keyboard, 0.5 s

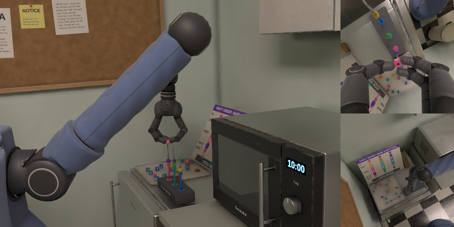R -28 402 1558, -5 100 2, -98 -5 18, 6, tips 0 -16 158, 15 16 160, -15 8 159. Base. Camera 597, -1 18 98, 100 5 0

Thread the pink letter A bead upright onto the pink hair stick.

> f59 x3
